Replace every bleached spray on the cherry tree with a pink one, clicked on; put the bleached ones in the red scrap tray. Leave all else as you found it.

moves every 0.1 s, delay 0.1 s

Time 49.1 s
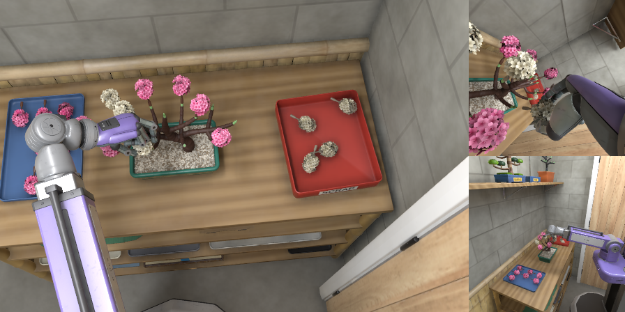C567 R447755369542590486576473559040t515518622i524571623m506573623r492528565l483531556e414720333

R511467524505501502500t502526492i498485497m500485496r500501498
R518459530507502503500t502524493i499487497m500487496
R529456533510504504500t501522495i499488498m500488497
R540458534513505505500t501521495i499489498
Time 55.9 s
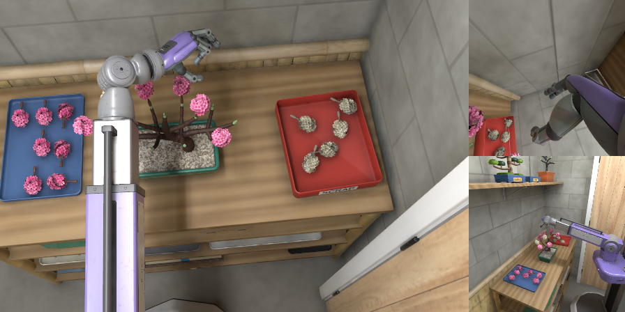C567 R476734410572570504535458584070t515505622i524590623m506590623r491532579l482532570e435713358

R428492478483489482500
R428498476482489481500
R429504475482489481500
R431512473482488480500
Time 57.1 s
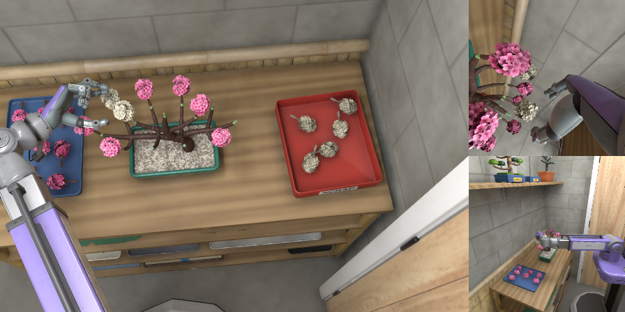C567 R424746389598518509490500600070t515505622i524590623m507590623r491532579l482532570e391734335

hold
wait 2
R509506500t500504500i500498500m500497500
R517513501499501500500t500505500i500496500m500495500
R520516501t500505500i500495500
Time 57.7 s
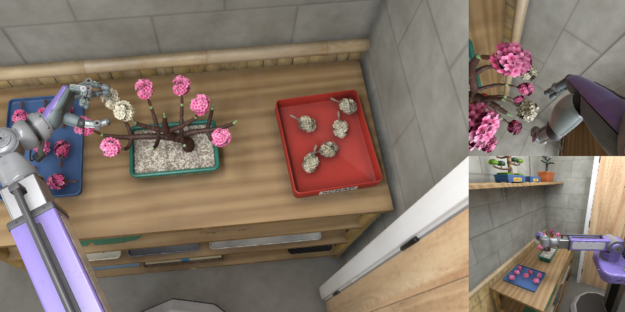C567 R426748389598519509491500600068t515506622i524589623m506589623r491532579l482532570e394736335

R518515501i500495500m500495500
R514510501t500502500i500494500m500495500
R509507501t500502500i500494500m500495500
R504503500t500502500i500494500m500495500
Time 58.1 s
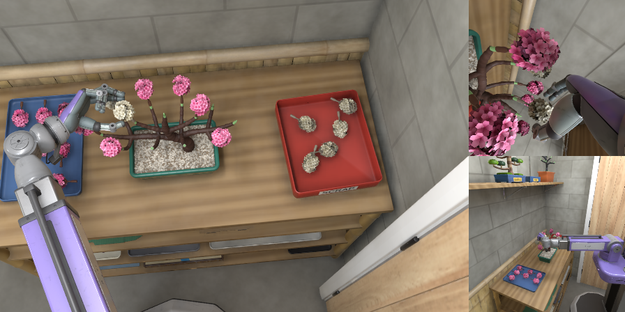C567 R432753389598519508491501600057t515510622i524582623m506583623r491532579l482532570e398740335

Rt500503500i500495500m500495500
Rt500504500i500495500m500495500
Rt500504500i500495500m500495500
Rt500504500i500495500m500495500
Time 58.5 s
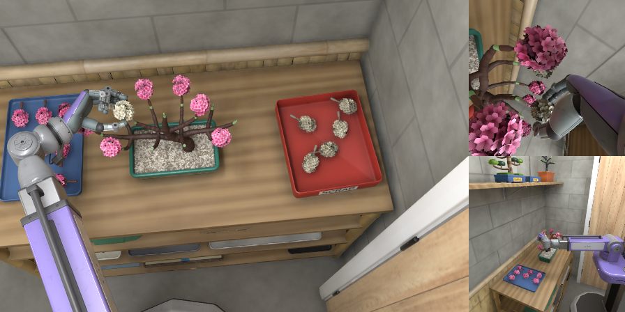C567 R432754389598519508491501600047t515514622i524575623m506577623r491532579l482532570e398740335

Rt500504500i500495500m500495500
Rt500499500i500501500m500495500
Rt500506499i499496500m500496499r500499499
Rt501523494i498488498m499489496r500499496l501499498
Rt503538487i498480496m499482493l501499496
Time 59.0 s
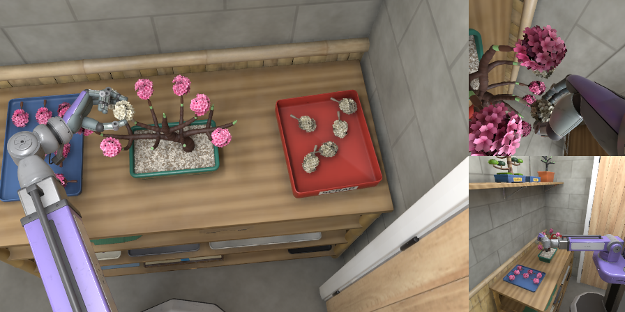C567 R432754389598519508491501600041t515517622i523572623m506572623r491531578l482532570e398740335

Rt504541484i498478495m499479492r500499496l502499496
Rt505542483i498476494m499478491r500499496l502500496
Rm499477491r500499496l502500496
Rr500499496l501499496
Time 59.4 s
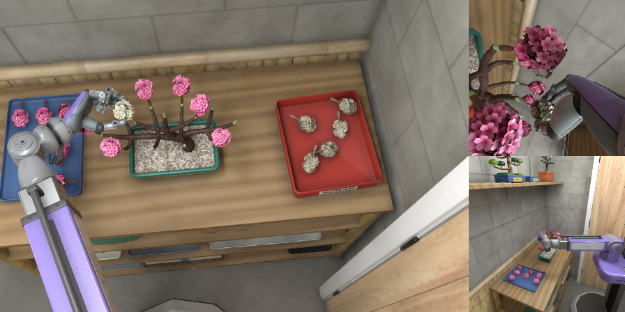C567 R432754389598519508491501600039t515518622i524572623m506572623r491530574l483531564e398740335

R500496499r500499496l501499496
R500493499m500478491r500499496l500499496
R498488499
R497485499r500499496l500500498
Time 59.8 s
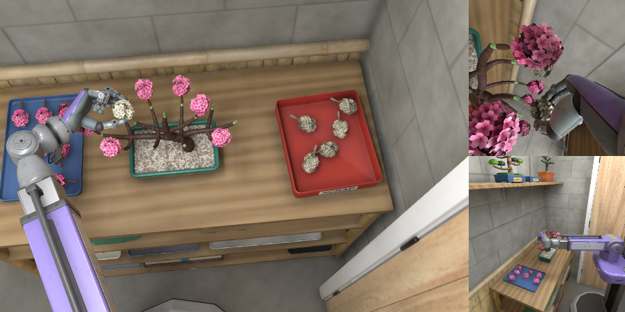C567 R432752389598519508491500600039t516518622i524572623m507572623r491529570l484530559e398738335

R497486500r500500496l500501498
R498488500
R499493500t504542482r500500496
hold
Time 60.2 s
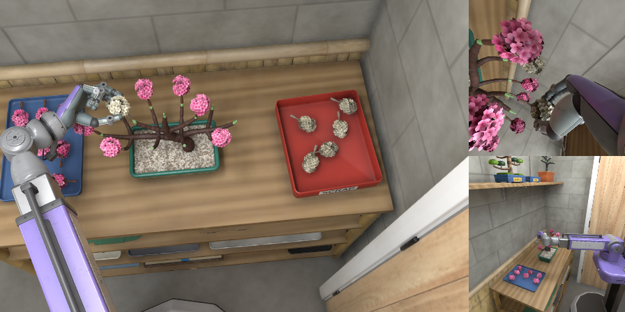C567 R431747389598519508491501600039t516518622i524571623m507572623r491529566l483531557e397735335

R501499499r500500496
hold
hold
R511495506501501503500t503535487i497480495m498481493
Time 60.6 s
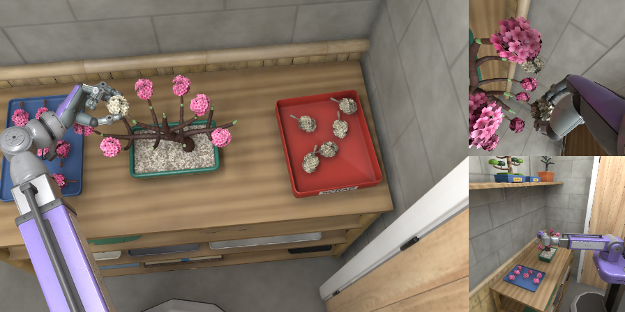C567 R431747389598519508491501600039t516518622i524571623m507572623r492529565l483531556e397735335

R523491512503503506500t502530490i497483496m498484494
R539484518506506510500t502527492i498485497m499486496
R549479520509508513500t502524493i499487497m500488496
R559476522512509515500t501522495i499488498m500489497
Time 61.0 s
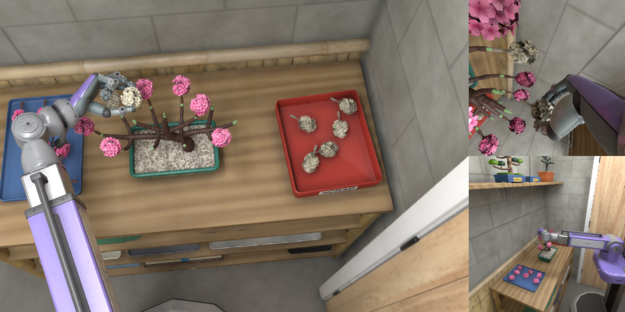C567 R441743394596528504497495600039t515517622i524572623m506572623r492529565l483531556e403730340

R565477521514510517500t501521495
R570480519515511517500t501520495i499489498m499490497
R571484517515511516500t501519496i499490498
R573489515515511515500m500491497
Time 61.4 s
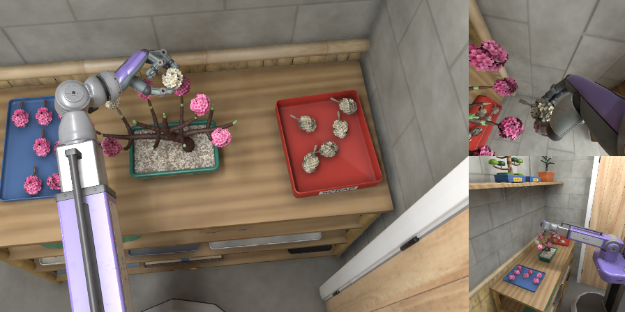C567 R470735403586552497518476595040t515517622i524571623m506572623r492529565l483531556e428718352

R573494513515510514500
R573501510514510513500i499491499
R573507508514510512500t502518496m499492498
R572513505513509511500
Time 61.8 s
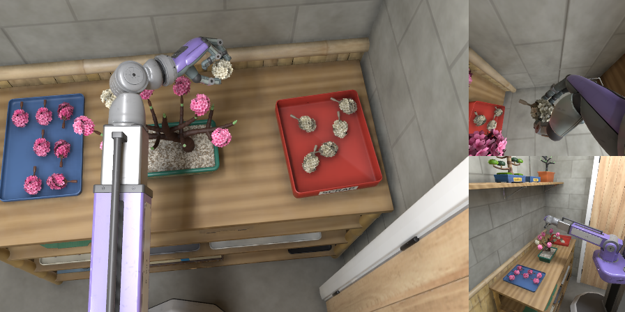C567 R495735407575566497534465587040t515516622i524571623m507571623r492529565l483531556e446715357

R572518502512509510500
R570524499510508510500
R567528496509508510500
R564532493508508509500
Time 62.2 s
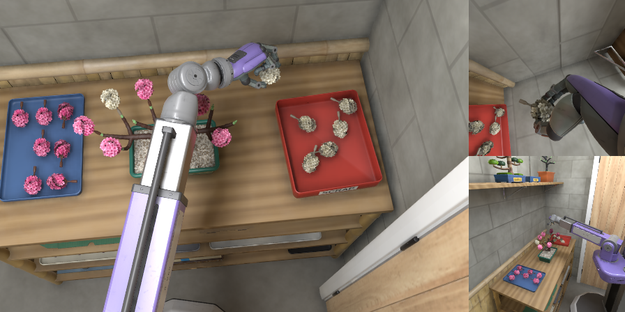C567 R523744408565576499550459576040t515516622i524572623m506572623r492529565l483531556e470718361

R562537490508508508500
R560541488507507508500
R556544485506507508500
R552547482505507507500
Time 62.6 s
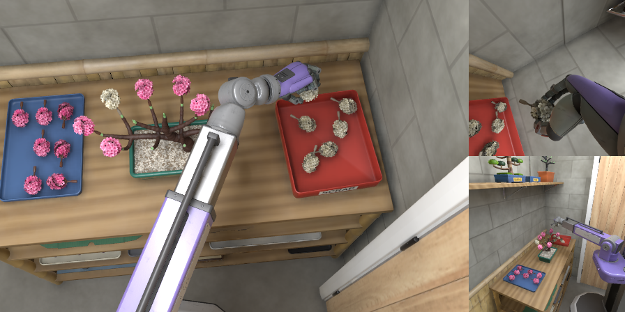C567 R550761404554584501564458565040t515517622i524572623m506572623r492529565l483531556e497731359

R549550480505506507500
R546551478505506506500
R542552476504506506500
R537555474503505506500
